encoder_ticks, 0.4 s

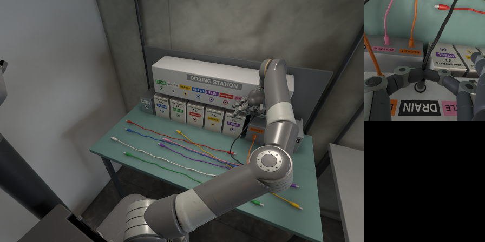R joints 54 66 96 69 -102 107 -116, 737 -147 1062, 25 10 -96, -20 98 5, 0, tips 0 -13 160, 30 94 177, 0 7 162, -30 103 174. Torso joints 676. Base. Camera -73 -213 1648, 65 40 -65, 50 -86 -2
2662,2800,3140,2832,884,3265,726,0,0,-13,160,30,94,177,0,7,162,-30,103,174,676,0,0,2048

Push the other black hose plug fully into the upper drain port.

2650,2801,3134,2819,883,3262,723,0,0,10,143,30,94,177,0,-26,134,-30,108,170,676,0,0,2048
